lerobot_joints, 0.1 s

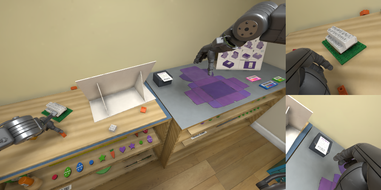R joints -10 123 19 108 104 -53 32, 503 -349 335, 0 0 -100, 100 0 0, 81, tips 13 -10 103, 18 89 104, 3 90 105, -11 90 102, -24 88 86. L joints 75 74 -93 119 36 -66 111, 511 336 83, 22 -22 -95, -71 -70 0, 50, tips 13 3 105, 13 -82 106, 5 -37 62, -8 -34 55, -18 -33 50. Torso joints 672. Base. Head -12 43. Camera 134 -17 568, 72 -15 -68, -20 -98 0
{"right_j1.pos": -10.4, "right_j2.pos": 122.7, "right_j3.pos": 18.7, "right_j4.pos": 107.9, "right_j5.pos": 103.5, "right_j6.pos": -52.7, "right_j7.pos": 32.2, "right_grip.pos": 100, "right_thumb_x.pos": 12.5, "right_thumb_y.pos": -10.4, "right_thumb_z.pos": 103.3, "right_index_x.pos": 17.7, "right_index_y.pos": 89.0, "right_index_z.pos": 104.3, "right_middle_x.pos": 3.3, "right_middle_y.pos": 89.6, "right_middle_z.pos": 105.3, "right_ring_x.pos": -10.5, "right_ring_y.pos": 89.9, "right_ring_z.pos": 102.2, "right_little_x.pos": -23.7, "right_little_y.pos": 87.8, "right_little_z.pos": 85.8, "left_j1.pos": 74.9, "left_j2.pos": 74.3, "left_j3.pos": -93.1, "left_j4.pos": 118.8, "left_j5.pos": 35.8, "left_j6.pos": -65.9, "left_j7.pos": 111.1, "left_grip.pos": 62, "left_thumb_x.pos": 12.7, "left_thumb_y.pos": 3.3, "left_thumb_z.pos": 104.5, "left_index_x.pos": 12.6, "left_index_y.pos": -82.0, "left_index_z.pos": 105.5, "left_middle_x.pos": 5.2, "left_middle_y.pos": -36.6, "left_middle_z.pos": 61.9, "left_ring_x.pos": -8.3, "left_ring_y.pos": -34.0, "left_ring_z.pos": 55.3, "left_little_x.pos": -18.2, "left_little_y.pos": -32.7, "left_little_z.pos": 49.7, "t1.pos": 671.9, "forward.pos": 0.0, "left.pos": 0.0, "turn_left.pos": 0.0, "pan.pos": -11.7, "tilt.pos": 42.6}

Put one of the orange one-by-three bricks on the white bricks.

{"right_j1.pos": -10.5, "right_j2.pos": 122.7, "right_j3.pos": 18.7, "right_j4.pos": 107.9, "right_j5.pos": 103.5, "right_j6.pos": -52.7, "right_j7.pos": 32.2, "right_grip.pos": 100, "right_thumb_x.pos": 12.5, "right_thumb_y.pos": -10.3, "right_thumb_z.pos": 103.3, "right_index_x.pos": 17.8, "right_index_y.pos": 89.0, "right_index_z.pos": 104.3, "right_middle_x.pos": 3.3, "right_middle_y.pos": 89.6, "right_middle_z.pos": 105.3, "right_ring_x.pos": -10.6, "right_ring_y.pos": 89.9, "right_ring_z.pos": 102.2, "right_little_x.pos": -23.7, "right_little_y.pos": 87.8, "right_little_z.pos": 85.8, "left_j1.pos": 74.5, "left_j2.pos": 73.2, "left_j3.pos": -93.6, "left_j4.pos": 118.1, "left_j5.pos": 35.5, "left_j6.pos": -67.1, "left_j7.pos": 110.3, "left_grip.pos": 54, "left_thumb_x.pos": 12.7, "left_thumb_y.pos": -1.7, "left_thumb_z.pos": 104.5, "left_index_x.pos": 12.6, "left_index_y.pos": -78.0, "left_index_z.pos": 105.5, "left_middle_x.pos": 5.2, "left_middle_y.pos": -36.5, "left_middle_z.pos": 61.2, "left_ring_x.pos": -8.3, "left_ring_y.pos": -34.0, "left_ring_z.pos": 55.5, "left_little_x.pos": -18.0, "left_little_y.pos": -32.7, "left_little_z.pos": 49.7, "t1.pos": 671.9, "forward.pos": 0.1, "left.pos": 0.2, "turn_left.pos": 0.0, "pan.pos": -11.7, "tilt.pos": 42.6}
